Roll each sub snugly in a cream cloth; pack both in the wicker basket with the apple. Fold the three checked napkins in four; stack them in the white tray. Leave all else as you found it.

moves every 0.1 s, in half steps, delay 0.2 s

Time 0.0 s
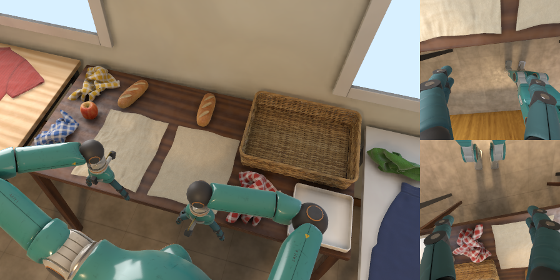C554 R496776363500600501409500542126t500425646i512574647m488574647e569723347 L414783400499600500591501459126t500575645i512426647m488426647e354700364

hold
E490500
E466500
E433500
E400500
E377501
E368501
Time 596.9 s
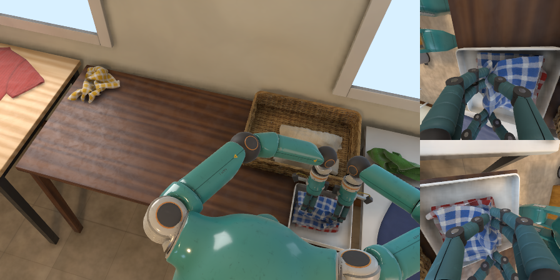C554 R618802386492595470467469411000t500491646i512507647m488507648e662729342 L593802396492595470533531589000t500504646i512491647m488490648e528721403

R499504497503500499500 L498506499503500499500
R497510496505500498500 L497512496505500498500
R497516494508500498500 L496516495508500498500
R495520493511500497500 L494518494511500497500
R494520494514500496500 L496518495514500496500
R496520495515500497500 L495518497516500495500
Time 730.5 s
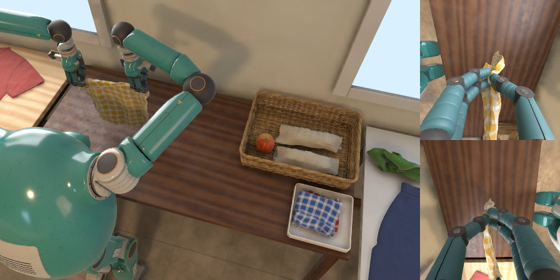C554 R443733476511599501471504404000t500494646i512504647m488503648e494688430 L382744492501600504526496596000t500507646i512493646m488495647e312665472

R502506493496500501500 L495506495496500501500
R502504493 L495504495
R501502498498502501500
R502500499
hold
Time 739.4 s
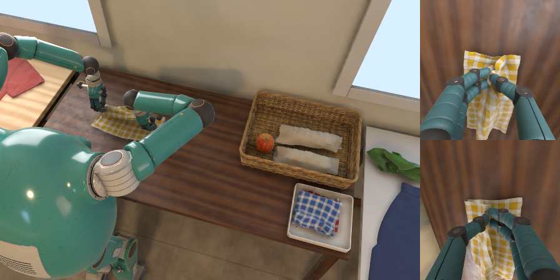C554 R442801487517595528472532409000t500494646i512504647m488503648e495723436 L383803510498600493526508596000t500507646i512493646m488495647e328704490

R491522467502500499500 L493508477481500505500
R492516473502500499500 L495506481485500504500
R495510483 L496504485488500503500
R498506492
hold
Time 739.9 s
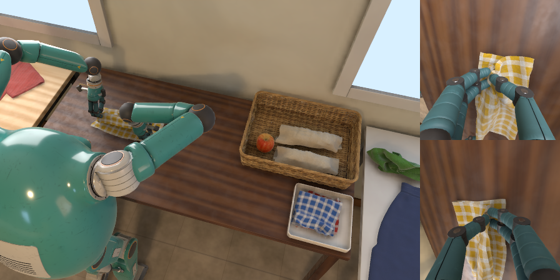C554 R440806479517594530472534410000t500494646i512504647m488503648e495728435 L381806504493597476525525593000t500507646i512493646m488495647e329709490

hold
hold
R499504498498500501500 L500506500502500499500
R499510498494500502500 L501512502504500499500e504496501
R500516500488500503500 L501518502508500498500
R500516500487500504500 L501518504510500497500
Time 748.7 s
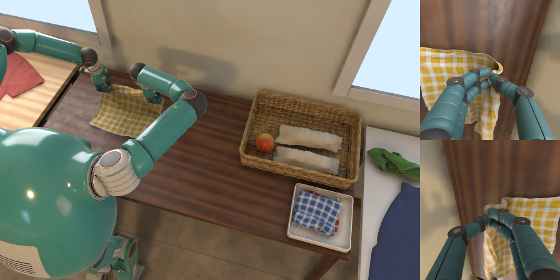C554 R448787515518593533472537411000t500494646i512504647m488503648e488718442 L389794535508596528525471592000t500507646i512493646m488495647e331696488

R508506535508500498500 L508506527512500497500
R507510533506500498500 L506508527510500497500
R507510531506500498500 L505512526510500497500
R506514529508500498500 L505514526512500497500
R508516527508500498500 L507516523512500497500
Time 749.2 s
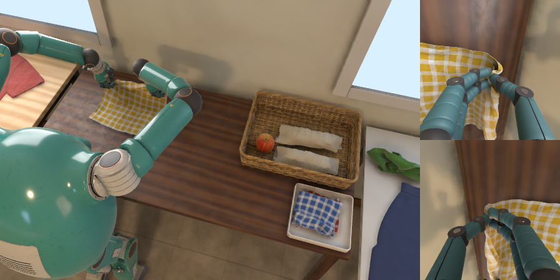C554 R450788524519591537472542413000t500494646i512504647m488503648e484719445 L391795542510592537525462589000t500507646i512493646m488495647e333698489

R506516521 L505514519508500498500
R504510513504498499500 L504512513506500498500
R500506506
hold
hold
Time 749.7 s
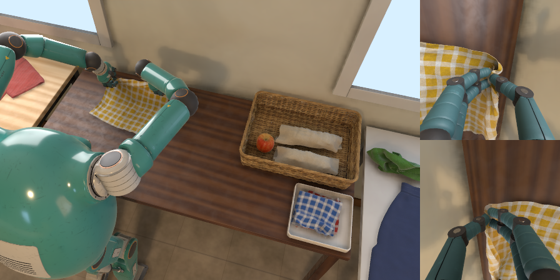C554 R452792531520588542473546416000t500494646i512504647m488503648e481722446 L392799548512588545523453585000t500507646i512493646m488495647e336702489

hold
hold
R500506500500504500500 L499506502500504500500
R499514498499510498500 L500514506498510501500
R498520494499514498500 L500522506496516501500
R495520491499516498500 L502524506496520501500
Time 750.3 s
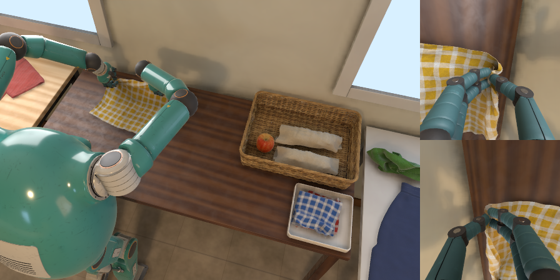C554 R452793531521588542472547416000t500494646i512504647m488503648e481723447 L392800549513588545525453585000t500507646i512493646m488495647e336702489

R495514489499518498500 L501518504496520501500
R494508487499516498500 L499512502496520501500
R493500483498510501500 L498504499495512504500
R490496478495504504500 L496500493491504505500
R489490476493502504500 L497496488487500506500
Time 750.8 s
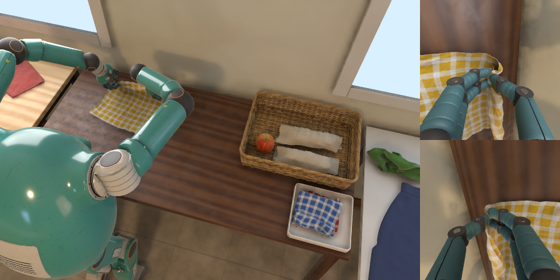C554 R451797528528588538461547421000t500494646i512504647m488503648e477725448 L392804550519590539540457581000t500507646i512493646m488495647e333708490

R489488474492500502500 L491498484488500508500
R486492471494500502500 L491498482488500508500
R485496469495500504500 L491498482487500506500
R484500467495500504500 L489500482485500506500
R484502467494500502500 L488502480484500509500
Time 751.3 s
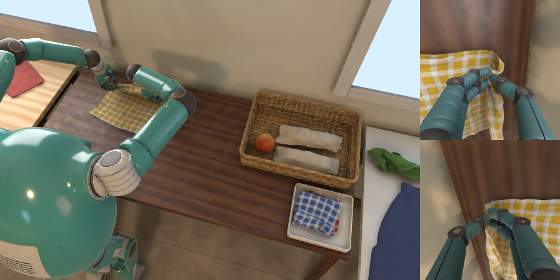C554 R447795521526591533459541419000t500494646i512504647m488503648e479724447 L390804546514595529543468585000t500507646i512493646m488495647e332709490

R482504466494500502500e506492498 L490502480484500509500
R481504464495500504500 L490500480486500508500
R481504464495500504500 L490500480486500508500
R482506466495500504500 L490500480484500509500
R484510467494500502500 L491504482484500509500
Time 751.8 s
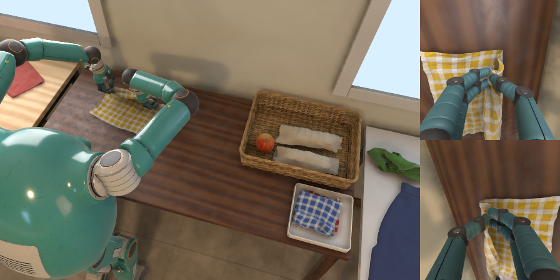C554 R443795512524593529458537417000t500494646i512504647m488503648e482722446 L387804540507599515545484588000t500507646i512493646m488495647e332711490

R484516467494500502500 L491506482484500509500
R485520469 L491506484484500509500
R485522469499500502500 L491506484484500509500
R484522471497500503500 L494506485484500509500
R486524473 L494506487485500506500
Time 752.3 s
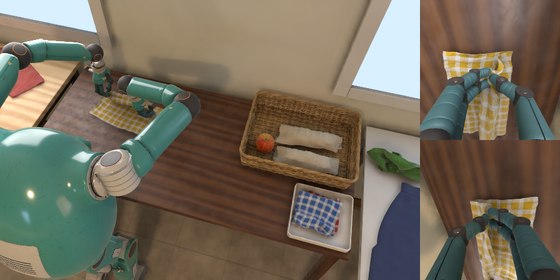C554 R439799504523594525458533416000t500494646i512504647m488503648e483724445 L385805535500600501545499589000t500507646i512493646m488495647e335714490

R487522475496500501500 L494508487487500506500
R487520477496500501500 L494506487489500505500
R487518477496500501500 L495506491490500507500
R490518478496500501500 L496506493490500507500
R493516483 L496506493491500505500
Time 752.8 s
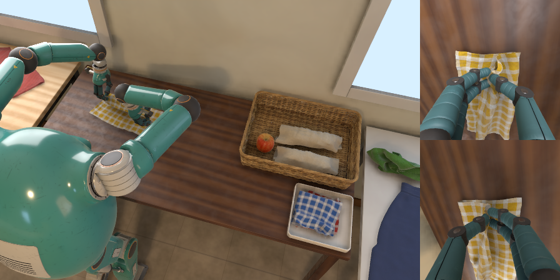C554 R434805496521595523457530415000t500494646i512504647m488503648e483728445 L383807531494599487545514588000t500507646i512493646m488495647e339718490

R495510489499500502500
R496504495 L499502498498500501500
hold
hold
R500500500
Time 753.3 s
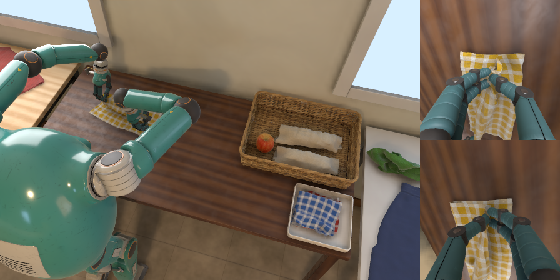C554 R433808493520596521457528414000t500494646i512504647m488503648e483730444 L382808530491598482544521587000t500507646i512493646m488495647e342721489

hold
R497504497498500501500 L499502498
R496506493 L497504497502500499500
R495510491496500501500 L496510495504500499500
R495512489494500502500 L496512495505500496500
R494514487493500504500 L496516493507500496500
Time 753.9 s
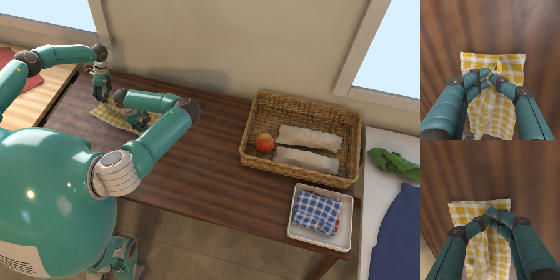C554 R433809492519596520457527414000t500494646i512504647m488503648e483730444 L382808529491598482544520587000t500507646i512493646m488495647e341721489

R495512489493500504500 L493514491509498495500
R495512491493500504500 L495514489511500495500e478480502
R495512491491500505500 L493514490513500494500e478478502
R498510492491500505500 L495516491513500494500e476482503
R498512492491500505500 L495520491512500492500e478488504
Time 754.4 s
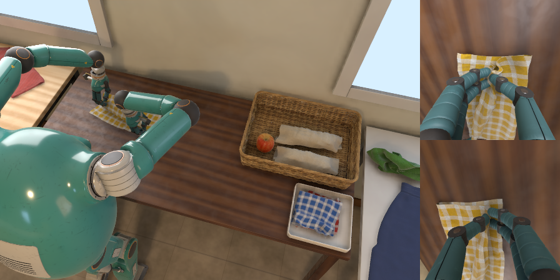C554 R431812489516598514456520412000t500494646i512504647m488503648e482733444 L381812527494599490545512589000t500507646i512493646m488495647e336718490

R499508496492500502500 L496514493510500493500
R500504500496500501500 L499508496507500496500
R499504498498500501500
hold
hold
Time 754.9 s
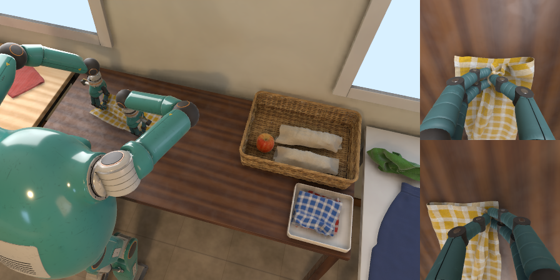C554 R430815487513599507456513411000t500494646i512504647m488503648e482734444 L380816526500600500545500589000t500507646i512493646m488495647e331714491

hold
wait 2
L500496500496500501500
L499490502493500504500
L499482504489500505500
L501476502486500508500
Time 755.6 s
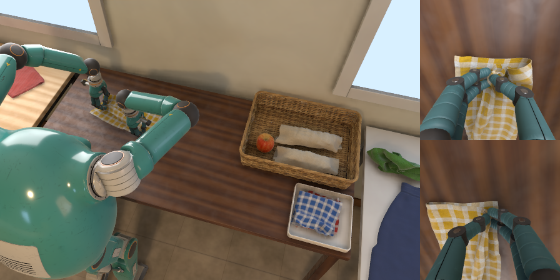C554 R430815487513599507455512411000t500494646i512504647m488503648e482734444 L380816525499600499545501589000t500507646i512493646m488495647e331715491

L502476499484500509500
L502476499484500509500
L500478500482500509500
L500480500482500509500
L500484500486500508500
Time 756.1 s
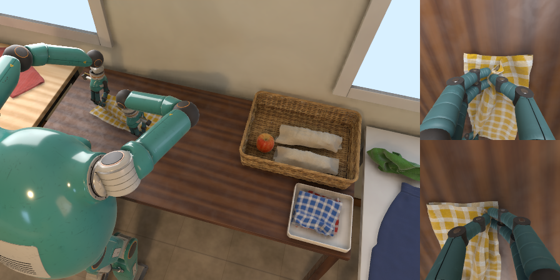C554 R430814487513599507455513411000t500494646i512504647m488503648e482734444 L380810525493599486544516588000t500507646i512493646m488495647e336717490

L498490499489500505500
L498494499
L500498500
hold
hold
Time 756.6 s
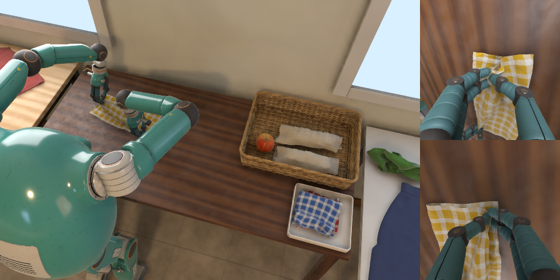C554 R430814487513599507455513411000t500494646i512504647m488503648e482734444 L380806525487596474543529586000t500507646i512493646m488495647e342720489

hold
L500504500
L500508500
L501514502
L501516504
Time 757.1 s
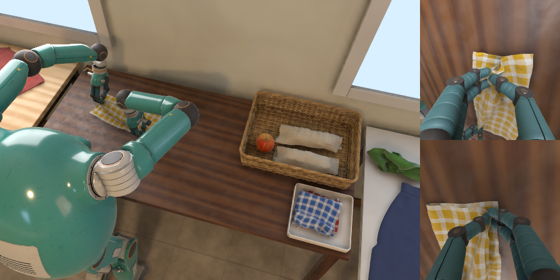C554 R430814487513599507455513411000t500494646i512504647m488503648e482734444 L380807525487596474543529586000t500507646i512493646m488495647e342720489

L501518504502500499500
L503518503504500499500
L502516506508500498500
L502516506511500495500
L502514506514500492500
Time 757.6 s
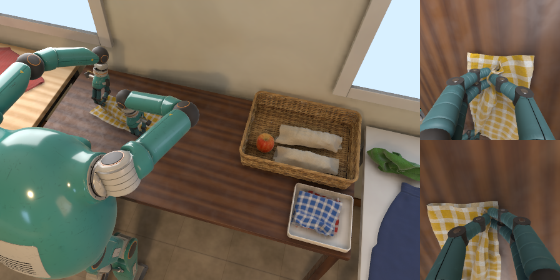C554 R430814487513599507455513411000t500494646i512504647m488503648e482734444 L380811526488596475543528586000t500507646i512493646m488495647e343724488

L501512502514500492500
L498510501515500494500
L498512499515500494500
L499510498516500491500
L500508500516500491500
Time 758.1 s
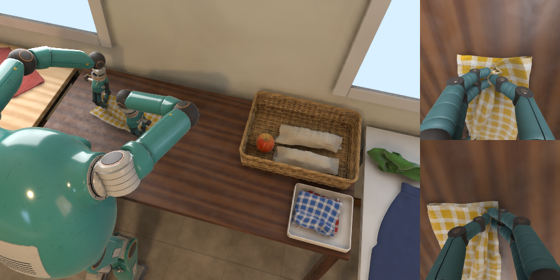C554 R430814487513599507455513411000t500494646i512504647m488503648e482734444 L380814527493599487544514588000t500507646i512493646m488495647e337720490

L498506501512500492500
L499504498509500495500
hold
hold
hold
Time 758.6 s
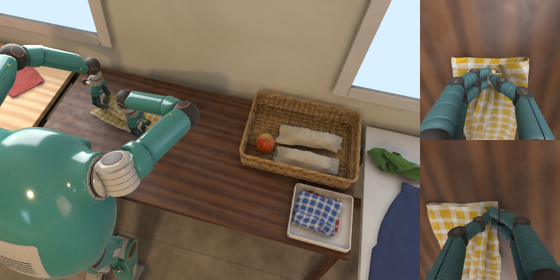C554 R430814487513599507455513411000t500494646i512504647m488503648e482734444 L381816527500600500545500589000t500507646i512493646m488495647e331715491

Rt500508496i500495497m500493496 L498502499t500496497i500503498m500503498
Rt500499498i500503499m500502498 L497502497t500507499i500493500m500492500
Rt500489499i500512500m500512499 L497502497t500520500i500481500m500480500
Rt500486500i500515500m500515499 L499502496t500523501i500477501m500477501
Rt500487501i500513501m500515500 L498500494t500520501m500478500
Rt500493500i500507500m500508500 L498498494t500510500m500488500
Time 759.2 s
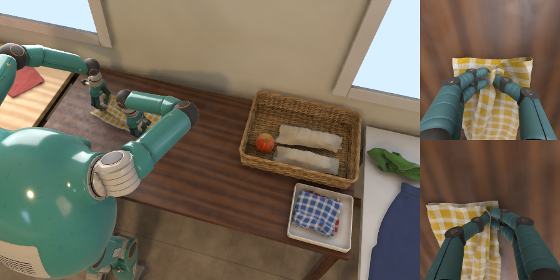C554 R430815487513599507455512411002t500489645i512509646m488508646e482734444 L380816526500600500545500589017t500518645i512484646m488485647e331715491

L497498497t500503500m500495500
L497500497
L496502495
L498500494
R499500498 L498500494m500501500
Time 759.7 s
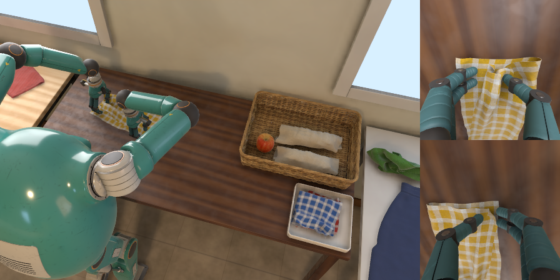C554 R430814487513599507455513411022t500480645i512519646m488519647e482734444 L379816525500600500545500589045t500531646i512470647m488469647e330714491

L499500496
L497500497
R500500500 L497500497
L498500494
L498500494
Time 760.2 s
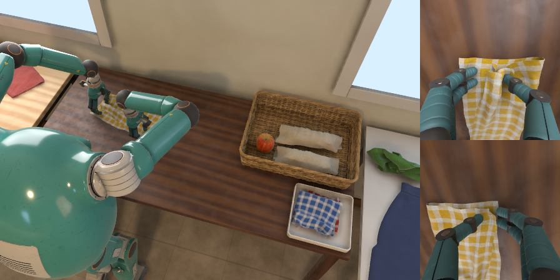C554 R430814487513599507455513411022t500480645i512519646m488519647e482734444 L379816524500600500545500589044t500531646i512470647m488470647e329713491

L497500497
L497500497
R498498499 L496500495
hold
R500500500 L499500498
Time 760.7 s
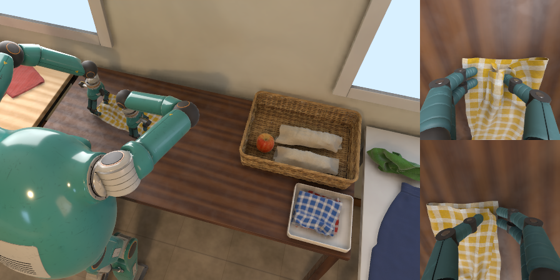C554 R430814487513599507455513411022t500480645i512519646m488519647e482734444 L378816522500600500545500589044t500531646i512470647m488470647e329713491

hold
hold
R500500500
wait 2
R500494500 L500494500
R500488500 L500486500
R500478500 L500476500
R500470500 L499472498
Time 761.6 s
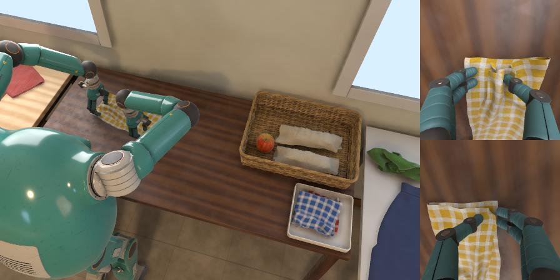C554 R430813487513599507456513411022t500480645i512519646m488519647e482734444 L378815522500600500545500589044t500531646i512470647m488470647e328712491

R500464500 L499466498
R500460500 L500460500e495468497
R500460500 L500460500
R500464500 L500464500
R501470502 L500470500
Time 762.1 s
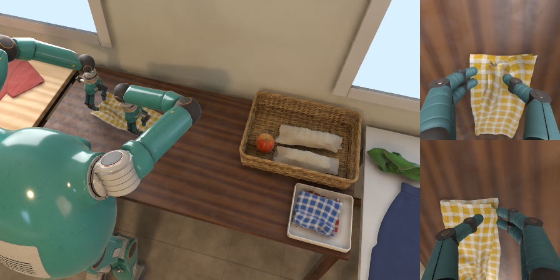C554 R430806487513599507456513411022t500480645i512519646m488519647e483729444 L378808522500600501545500589044t500531646i512470647m488470647e326706490

R501478502 L500478500
R500490500 L500490500
hold
hold
hold
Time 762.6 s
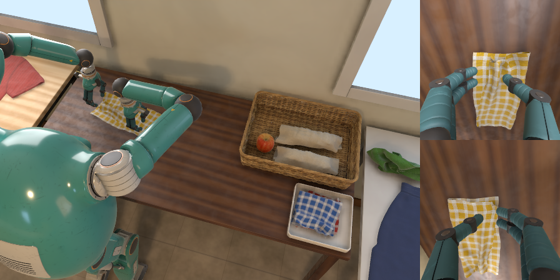C554 R430799487513599507456513411022t500480645i512519646m488519647e484726444 L378801522500600500545500589044t500531646i512470647m488470647e325701490

B500499500
B500494500
B500486501
B500479501
B500474501
B500470501
B500467502
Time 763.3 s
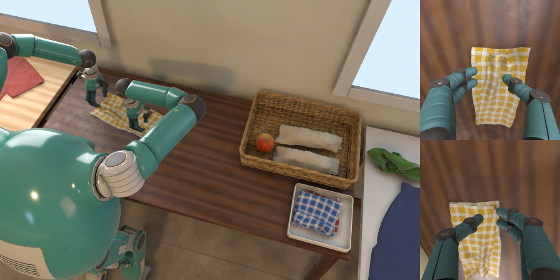C554 R433799486514599507456513411022t500480645i512519646m488519647e489726443 L381801521500600500545500589044t500531646i512470647m488470647e330701488

B500466502
B500467502
B500470502
B499474501
R498500501 B499479501
